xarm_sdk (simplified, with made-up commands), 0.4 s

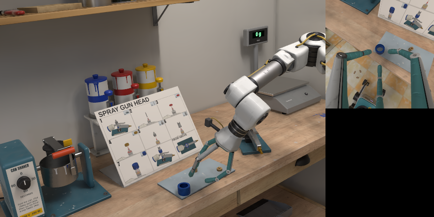R 546 46 974, 55 27 -79, 2 -95 -31, 59, tips 0 -36 199, 31 18 200, -31 18 200. Base. Camera -165 798 1569, 71 -62 -33, -68 -73 -8
arm.set_servo_cartesian([545.6, 45.6, 974.4, -158.7, -32.0, -10.3])
arm.set_gripper_position(287)
arm.move_thumb(0.0, -35.8, 199.1)
arm.move_index(31.4, 17.9, 199.6)
arm.move_middle(-31.1, 17.9, 199.6)
base.move(0.0, 0.0, 0.0)

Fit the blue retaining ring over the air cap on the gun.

arm.set_servo_cartesian([557.9, 50.2, 968.0, -164.9, -24.7, -7.3])
arm.set_gripper_position(289)
arm.move_thumb(0.0, -36.0, 199.1)
arm.move_index(31.0, 18.3, 199.6)
arm.move_middle(-31.4, 17.9, 199.6)
base.move(-0.1, 0.0, 0.0)
